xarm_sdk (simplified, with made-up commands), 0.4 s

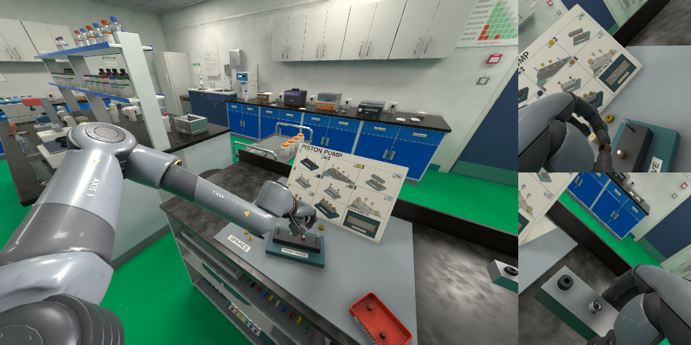R 491 -412 225, -2 -5 -100, 98 -20 -1, 35, tips 17 21 124, 26 72 125, 6 72 125, -15 72 121. L 542 62 129, 6 -4 -100, -88 47 -7, 1, tips 18 -33 107, 25 -56 109, 6 -45 64, -14 -43 57. Base. Camera 133 36 584, 78 34 -52, 40 -92 0
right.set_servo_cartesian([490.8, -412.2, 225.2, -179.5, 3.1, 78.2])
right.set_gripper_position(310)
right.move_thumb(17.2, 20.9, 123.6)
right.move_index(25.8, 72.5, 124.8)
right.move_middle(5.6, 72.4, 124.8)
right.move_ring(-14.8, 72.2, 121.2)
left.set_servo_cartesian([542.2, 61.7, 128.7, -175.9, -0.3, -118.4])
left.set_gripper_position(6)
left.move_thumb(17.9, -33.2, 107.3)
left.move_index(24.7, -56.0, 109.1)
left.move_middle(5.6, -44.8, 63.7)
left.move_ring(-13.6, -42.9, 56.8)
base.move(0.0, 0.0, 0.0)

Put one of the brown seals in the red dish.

right.set_servo_cartesian([490.6, -411.9, 228.0, -179.5, 3.1, 78.2])
right.set_gripper_position(179)
right.move_thumb(25.2, 74.0, 95.6)
right.move_index(22.8, 41.3, 112.8)
right.move_middle(5.6, 53.5, 117.0)
right.move_ring(-15.9, 65.6, 120.1)
left.set_servo_cartesian([488.2, -36.9, 126.1, -176.0, -0.2, -136.7])
left.set_gripper_position(0)
left.move_thumb(20.8, -41.7, 103.7)
left.move_index(23.7, -47.9, 104.1)
left.move_ring(-13.5, -43.0, 56.8)
